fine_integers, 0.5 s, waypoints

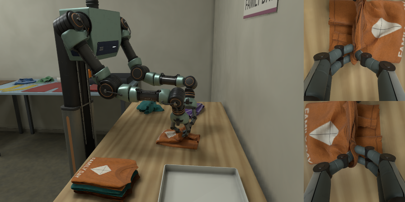R 540 -62 72, 0 42 -91, 100 0 0, 0, tips 0 -7 142, 12 8 144, -12 10 145. L 543 63 72, 1 -42 -91, -100 -1 0, 1, tips 0 8 143, 12 -9 146, -12 -10 146. Base. Camera 769 -1148 565, -32 91 -28, 95 32 -3
53987,-6209,7249,-19830,-19811,-4432,0,0,-716,14250,1151,825,14435,-1152,974,14522,54350,6270,7234,19884,-19769,4434,61,0,797,14343,1152,-902,14566,-1151,-1047,14586,0,0,0

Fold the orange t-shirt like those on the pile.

55409,-6172,5385,-19844,-20094,-2825,0,0,996,13308,1152,-510,13844,-1151,-621,13723,55714,6253,5358,19894,-20080,2810,0,0,88,14033,1152,-363,14295,-1152,-272,14280,-4,1,0
